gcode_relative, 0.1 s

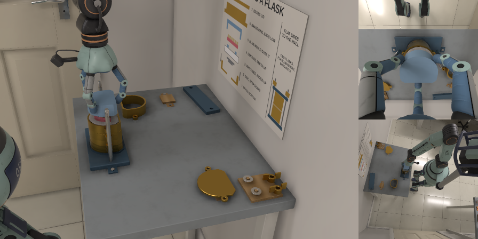R 285 51 149, 0 0 -100, 49 87 0, 67, tips 0 -41 146, 37 21 147, -36 21 146. Base. Camera 245 -788 605, 24 82 -53, 96 -27 3

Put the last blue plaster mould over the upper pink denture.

G91 G1 X0.4 Y0.3 Z-1.8 A0.0 B0.0 C0.0 S52.2
